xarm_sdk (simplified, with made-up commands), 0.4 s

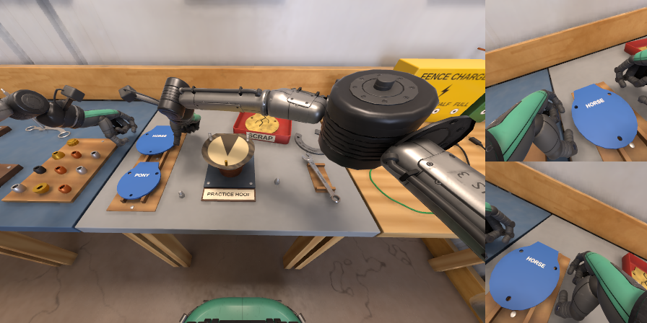R 609 206 32, 0 27 -96, 100 0 0, 20, tips 17 23 106, 17 72 108, 6 43 74, -10 40 67, -21 39 60. L 608 364 32, 1 -41 -91, -100 1 -1, 21, tips 16 -22 106, 17 -72 108, 6 -44 74, -10 -40 66, -21 -39 59. Base. Head 0 34. Camera 183 0 372, 68 0 -73, 0 -100 0
right.set_servo_cartesian([608.7, 205.8, 32.3, -180.0, -15.7, 89.7])
right.set_gripper_position(178)
right.move_thumb(17.0, 22.6, 106.5)
right.move_index(16.7, 71.9, 107.7)
right.move_middle(6.3, 43.5, 73.8)
right.move_ring(-9.9, 40.3, 66.5)
right.move_little(-21.1, 39.1, 59.5)
left.set_servo_cartesian([607.7, 364.4, 32.0, -179.4, -24.2, -90.6])
left.set_gripper_position(185)
left.move_thumb(16.3, -21.8, 106.4)
left.move_index(16.6, -71.6, 107.7)
left.move_middle(6.0, -43.8, 74.3)
left.move_ring(-9.8, -39.8, 65.8)
left.move_little(-21.5, -38.9, 59.4)
base.move(0.0, 0.0, 0.0)
head.move(-0.1, 34.4)

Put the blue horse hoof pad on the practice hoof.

right.set_servo_cartesian([608.3, 210.4, -1.1, -180.0, -15.7, 89.1])
right.set_gripper_position(177)
right.move_thumb(17.6, 22.5, 106.1)
right.move_middle(6.4, 43.5, 73.9)
right.move_ring(-9.9, 40.5, 66.5)
right.move_little(-21.5, 39.3, 59.6)
left.set_servo_cartesian([609.0, 357.6, 0.6, -179.4, -24.2, -90.9])
left.move_thumb(15.9, -21.8, 107.3)
left.move_index(16.9, -72.0, 107.5)
left.move_middle(6.0, -43.9, 74.7)
left.move_ring(-9.9, -40.0, 65.4)
left.move_little(-21.0, -39.0, 59.0)
base.move(0.1, -0.1, 0.0)
